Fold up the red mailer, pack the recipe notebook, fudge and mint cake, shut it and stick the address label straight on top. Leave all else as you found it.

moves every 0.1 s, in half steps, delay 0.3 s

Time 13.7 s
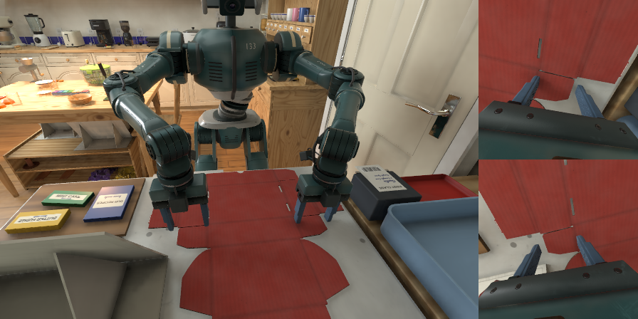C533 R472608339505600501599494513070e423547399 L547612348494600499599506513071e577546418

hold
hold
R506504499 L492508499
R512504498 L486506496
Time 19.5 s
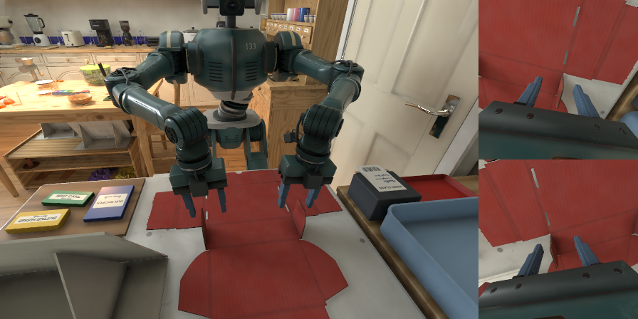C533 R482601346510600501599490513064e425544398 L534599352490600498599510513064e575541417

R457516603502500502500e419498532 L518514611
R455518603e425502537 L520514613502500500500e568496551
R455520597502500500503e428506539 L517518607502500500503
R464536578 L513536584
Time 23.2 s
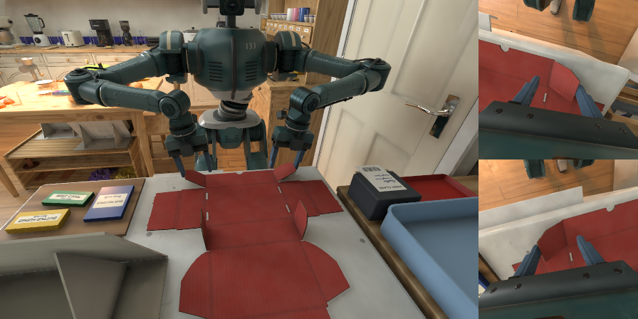C533 R469604389517598502598483513070e389547413 L534603396483599498598517513070e606543438

hold
hold
R510490497501500492488 L493488495499500508488
R523480497502500486476 L485478492498500514476e507494507
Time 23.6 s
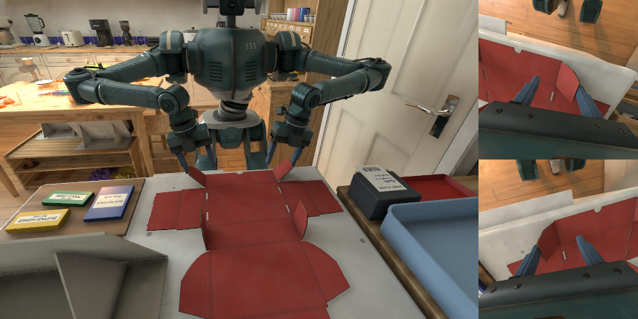C533 R472601389522597503597478513070e388547413 L532600396478597497597522513070e606543439

R526480499502500486500 L479480493498500514500e500494500
R528488502502500488470 L472488494498500512484
R534500504501500490500 L465500493499500510500
R542512505501500490500 L458512495499500510500
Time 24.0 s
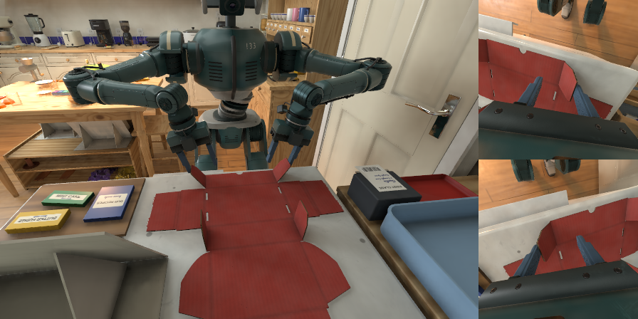C533 R474599389527596504595472513070e388547414 L530598395473596496595527513056e607542439

R544522506501500490500 L456524494499500510500
R542530505501500490500e519516490 L458530495499500510500
R534536504501500490500 L466536496499500510500
R526538503501500492500 L474540497499500508500
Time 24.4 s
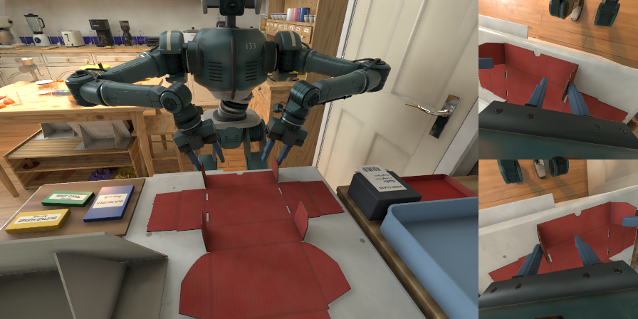C533 R482599389536593505592464513054e392550412 L521598393464593495593536513040e604545436

R516542502501500494500 L486542498499500506500
R506534501498500498500 L494534499500500502500
R490496499499500508500 L510494501501500492500
R474460497498500516506 L524460503502500484507
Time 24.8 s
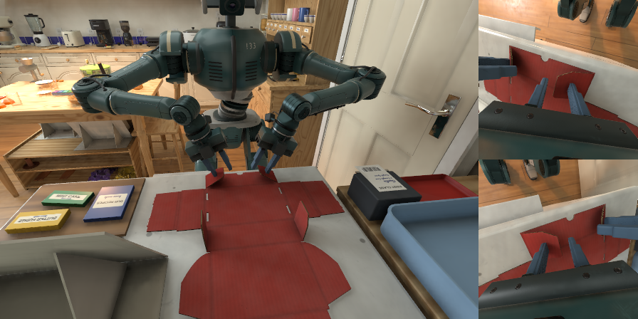C533 R489606390541591506590459512040e394553411 L515605393459591495590541512040e602549435

R463450493497500524500 L538452505503500476500
R454462494496500530510 L548462506504500470514
R452480494496500532500 L548480506504500468500
R457492488496500530506 L544494500504500468506e488470486
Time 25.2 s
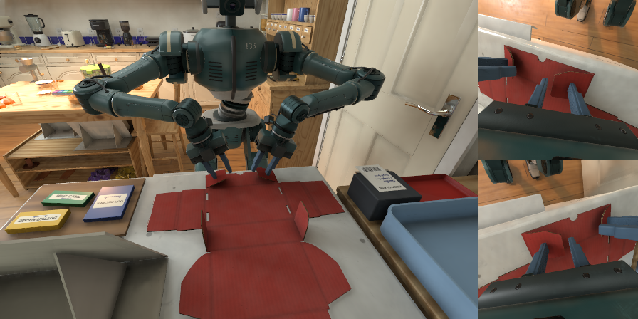C533 R487606390537593505592463513044e395552410 L517604393464593495592537513040e601548434

R475500462497500524500 L534502470503500476500e478476479
R488506434498500516504 L530506439502500486504
R475512424499500508500e515494492 L545510435503500492500
R451512429499500506500e494492503 L567512446501500494500
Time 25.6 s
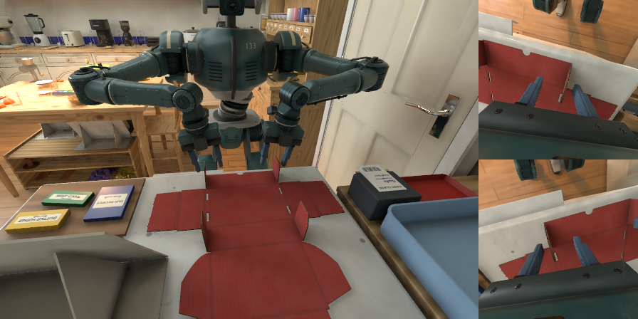C533 R477600388515599502598484513060e396545408 L527599394485599498598515514060e600540432

R429514440 L584516460
R420516447500500502505 L591518469500500498505
R418518449 L592518473
R423522454 L586520477
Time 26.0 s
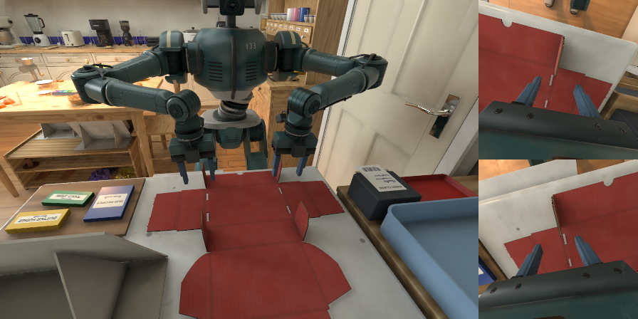C533 R471602374507600501599493513064e399544406 L537601381493600499599507514064e598539430

R442536466 L565536482
R463548477 L542550489
R481542490 L521544497
R494526497498500502504 L504524499
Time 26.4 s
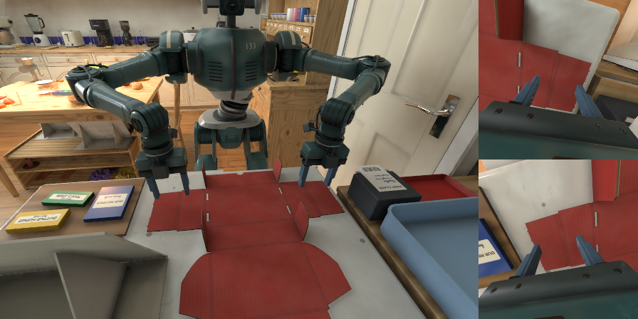C533 R454606363506600501599494514069e393545410 L556605375494600500599506514069e604541436

R500512500 L500514500
hold
hold
hold
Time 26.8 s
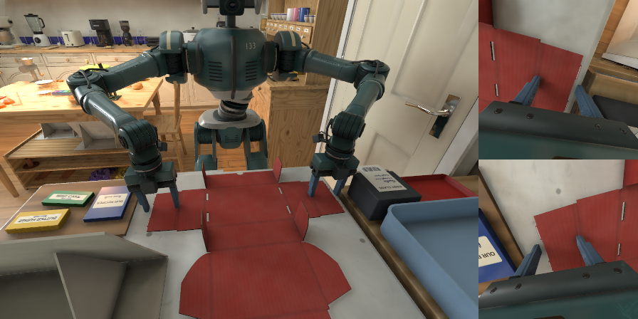C533 R449614360506600500599494514072e392548411 L562612374495600499599506514069e604544437

hold
R506506497502500498503 L492510497
R517504494502500498503 L487506494
R521504495500500498496 L481506493
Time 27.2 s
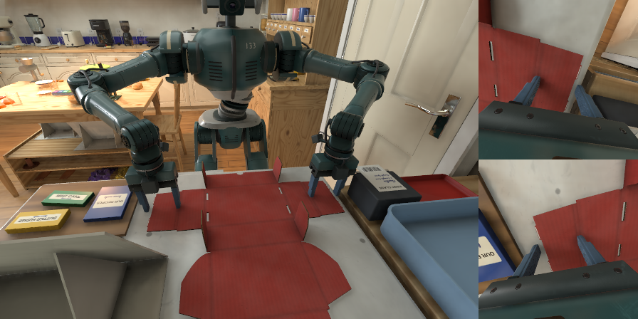C533 R449614360505600500599495514072e392548411 L562612374495600499599505514069e604544436

R522504499 L477504493
R516500500 L480502495
R514494502 L484496496
R516482502 L482484498
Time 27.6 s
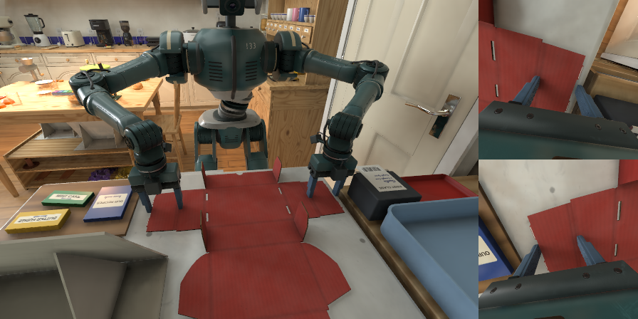C533 R451614359504600501599496513071e394548410 L561612373496600499599504515070e603544436

R518470502 L480472497
R524464505 L476464497
R528464506 L472464496
R531468506 L468466496
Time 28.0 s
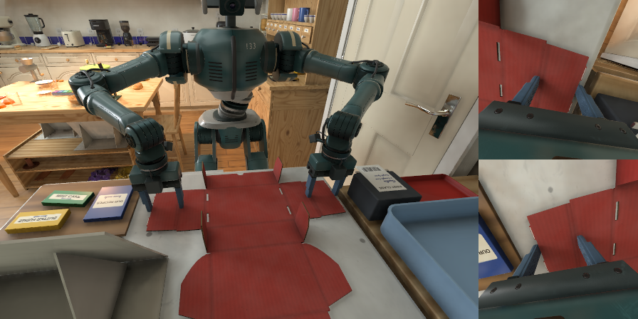C533 R452612359504600501599496513072e394548410 L560610373496600500599504515072e603543435

R530476504 L470476496
R512504502 L488504500
R492532499 L508532503
R482544498 L516544504499502504500
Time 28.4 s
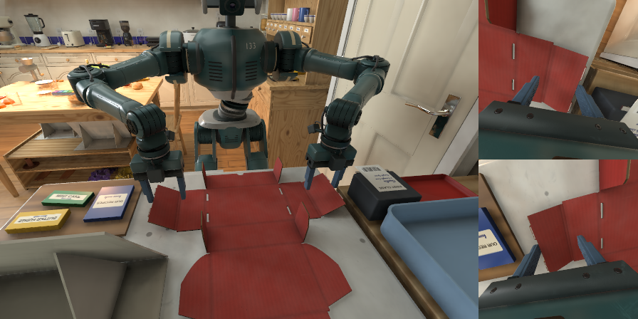C533 R454604359503600500599497513072e395545409 L557603372497600500599503515071e602540434

R484540498 L514538504
R490530501 L510528503
R496522501 L504522501
R508512501 L494512499
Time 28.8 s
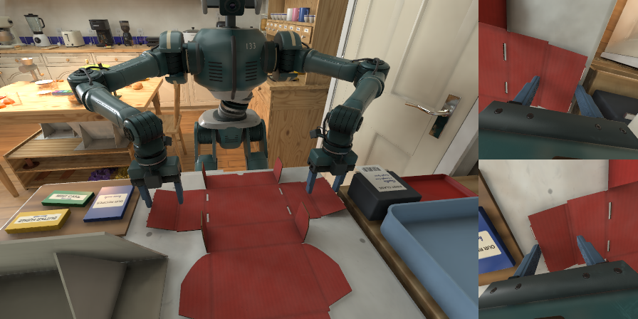C533 R452610359505600501599495514070e394546410 L560609373496600499599504514069e603542435

R514502502 L486500498500500502500
R516486502501500494500 L484488498499500506500
R514470502502500488500 L484472498498500512500
R518460502502500484500 L478458497498500516500
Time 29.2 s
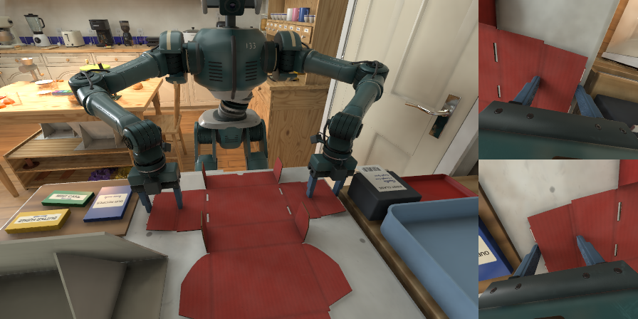C533 R452614359506600501599494514070e393548410 L560612373495600499599505514069e603544436

R524458503502498482500 L474456497498500518500
R528460504502498482500 L472460496497502520500
R528464504502500482500 L470466496498502518500
R520478503502500488500 L478480497498500512500
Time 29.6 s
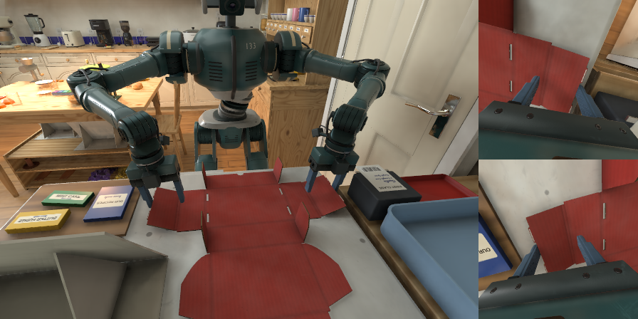C533 R453607359513599502598487513071e392547411 L558606373488599498598512514071e604543437

hold
R506500501 L494500499
hold
R506498501501500496487 L494498499499500504488
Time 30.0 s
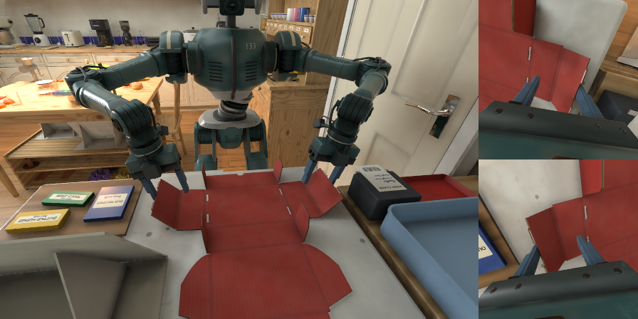C533 R457602360521598503597479513071e391546411 L554600372479598497597521514070e605542438

R512488500501500490500e500494498 L487490494499500510500
R521480497502500484486 L479480491498500516490e502494502
R530478500502500484500 L471478490498502516500
R538486503502500488500 L465484491498500512500
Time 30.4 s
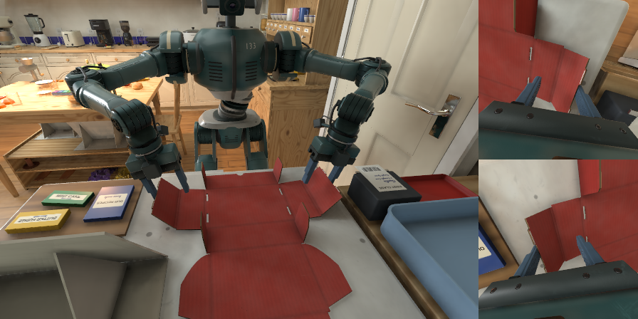C533 R458601360523597503596477513065e391546411 L554599372477597497596523514060e606542438

R546500506501500490500 L454500494499500510500
R552510507501500490500 L446510493499500510500
R554520507501500490500 L446520495499500510500
R546528506501500490500 L454528494499500510500
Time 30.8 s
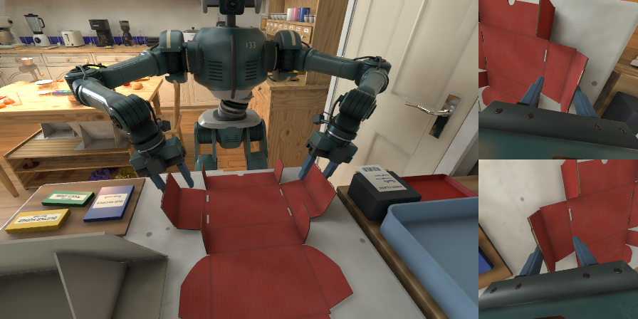C533 R464597360532595504594468513056e392545411 L548596370468595496594532513055e605541437

R538534505502500488500 L462534497499500510500
R530534504501500490500 L470536496499500510500
R520532503501500494500 L480532497
R510524501 L490522499
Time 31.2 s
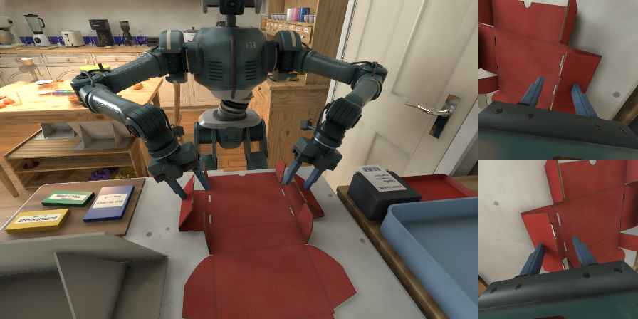C533 R474602361538592505591461512056e396548409 L538600369462592495591538513055e601545434

R486490498499500508500 L512490502501500492500
R462458495497500520497 L536458505502500482497
R444458493497500526500 L556456507503500474500
R442478493496500530486 L560478508504500470486
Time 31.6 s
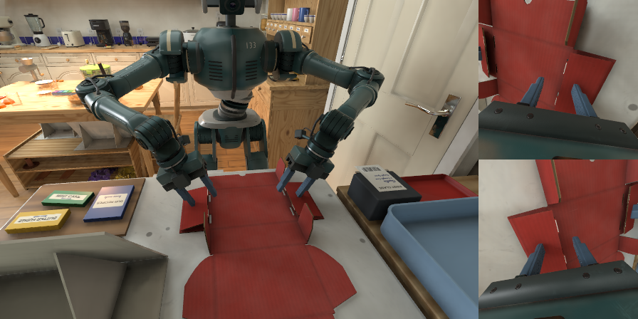C533 R477607362541591505590458512055e398552409 L534606368459591495590541513054e600549433

R444506493496500532500 L556506507504500468500
R452526494496500532482 L546526506504502468482
R468538496496500530500 L532536504506502470500
R484536496497500524481 L518536502503500476481
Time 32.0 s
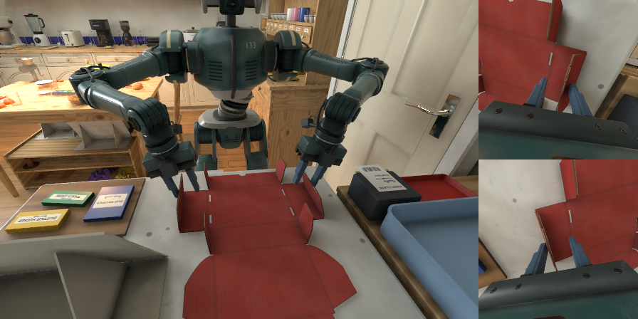C533 R466600360522598503597478513039e396546408 L546599370478598497597522513039e601542433

R496526499498500516500 L504526501502500484500
R502514500499500508500 L498516502501500492500
R504506501499500504500 L496506499
hold
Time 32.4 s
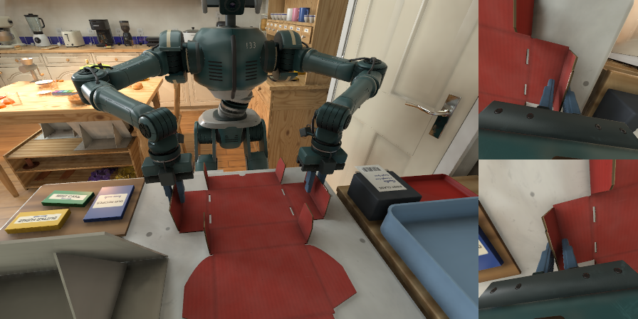C533 R460608359503600500599497514012e399545407 L552606371498600499599502513012e598541431

L498500500500500500500
R500500500500500500489 L498500500500500500489
hold
hold
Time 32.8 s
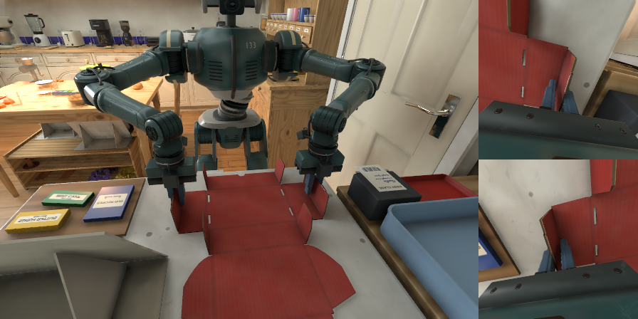C533 R461609359500600500599500514011e401545406 L551607371500600500599500513011e597542430

hold
R502496500 L498498500500500498500
R506484501499500510500 L496484499501500490500
R508472501498502518500 L492472499502500482500e476472479
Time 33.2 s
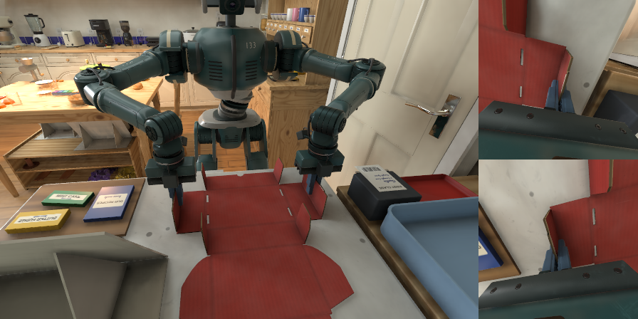C533 R460609359499600500599501514002e401545406 L551607371500600500599500513003e597542429

R508478501498502514500e522480489 L492478497502500486500
L494490499
hold
hold
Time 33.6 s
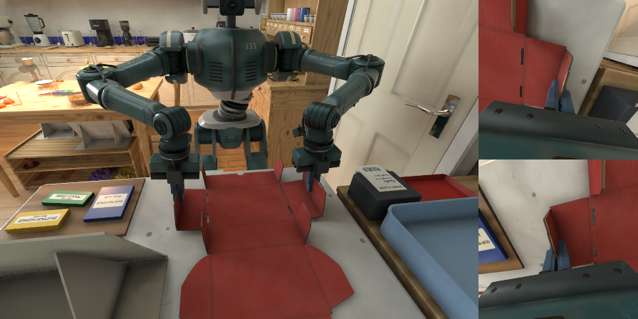C533 R461605359490600498599510513002e404544404 L551604371510600501599490514002e594539427

R512484502499500510500 L488484498501502490500
R522468503497500522500 L478468497503502478500
R530464504497500524500 L470462496503502474500
R532470504497500522500 L468468496503502478500
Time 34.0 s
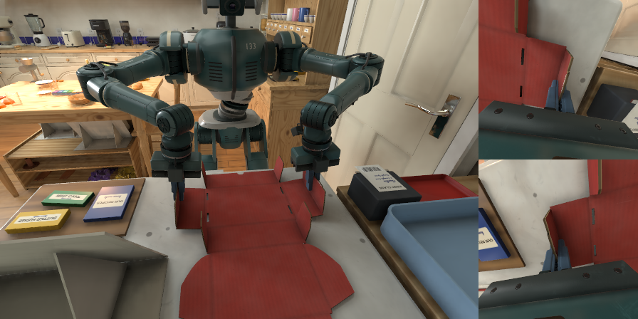C533 R461604360486599498598514513002e407541403 L550602371514599502598486514002e591536425

R530476504497500520500 L470476494501502480500
R524484503498500514515 L478484497500502486514
R500502500501500496509 L500504500499500504509
R476520497505500478518 L522522503497500524523
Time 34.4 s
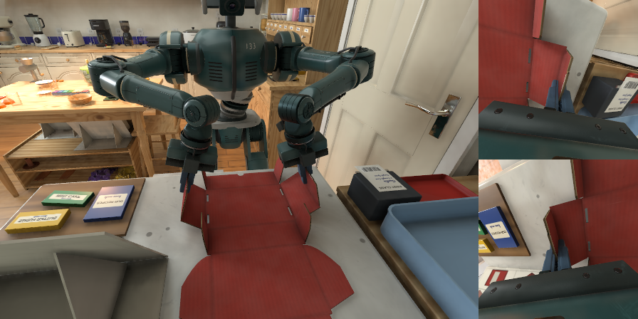C533 R466598360470595496594531513002e416537400 L545596370530595505594470513002e583533420

R470522496506500472500 L530522504496500528500
R478508497503500474522 L522508503495500524536
R488478498502500484500 L512478502498500516500
R494448501501502492508 L504446501499500508532
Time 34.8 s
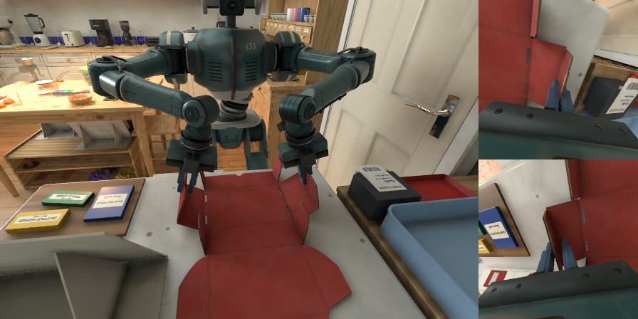C533 R465599360475597497596525513020e415537400 L547598370524597504596476513002e583533421

R498438518 L492428499
R497446536500500500493 L478432497500500502528
R503466557500500498500 L451458492499500506500
R511488570501500494487 L427488489499500508524
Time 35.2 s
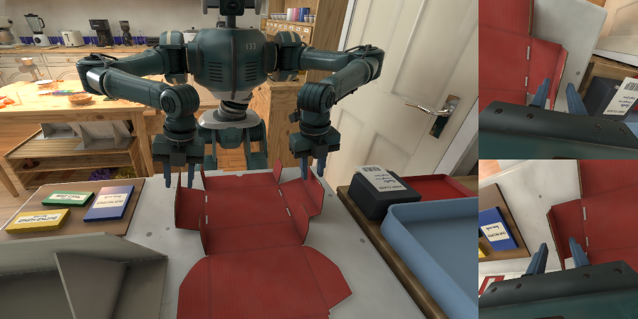C533 R463592360486599498598514513041e407537402 L549591370514599502598485513037e591532425

R516504577501500492500 L415504489499500510500
R518510579503500490487 L413508489498500512519
R518512579503500490500 L415512489498500514500
R518516579503500490492 L419522488498500512506
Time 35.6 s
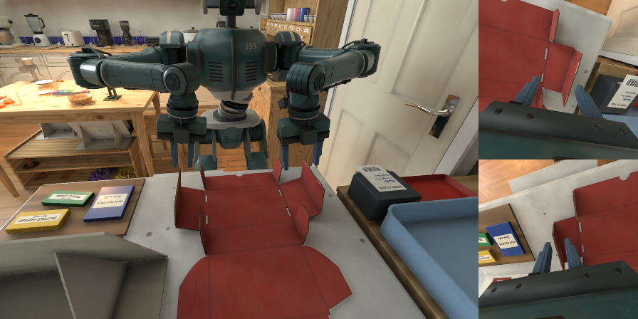C533 R464587373489599498598512513023e402534405 L537583369510599501599490513073e586529422

R518518579501500490500 L444554493499500508500
R519522573501500490495 L472586496
R518542551 L494604499
R517562524502500496500e508526497 L500606500
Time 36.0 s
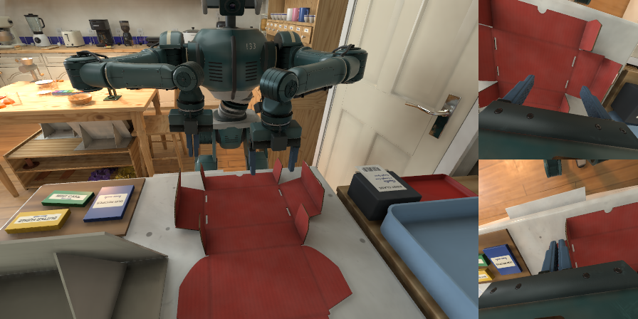C533 R468590390496600499599504513003e397536407 L519587366501600500599499513090e575532417

R513564508 L500594502
R508552501 L500574502
R504528499 L500540500
L502538502
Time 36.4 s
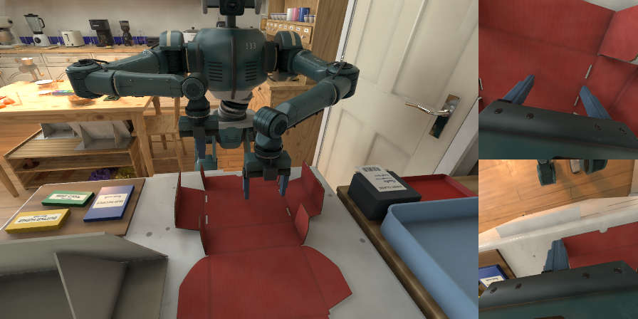C533 R472601400500600500599500513000e396542408 L517611366501600500599499513090e572544416

R501504494
hold
hold
hold
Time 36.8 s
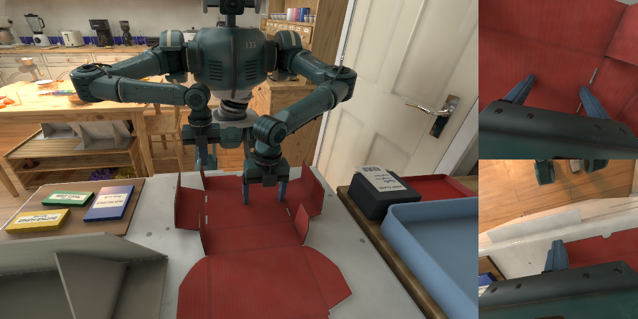C533 R472605400500600500599500513000e397544408 L517612366500600499599501513088e572545416

R501500494
R501500490
hold
L502538502
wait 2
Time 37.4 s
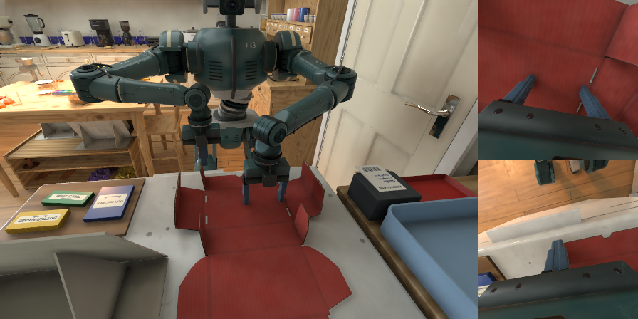C533 R472605399500600500599500513000e397544407 L517612366500600499599501513088e572545416

R499504476
R499504458
R501496462
R502486472
R504480468
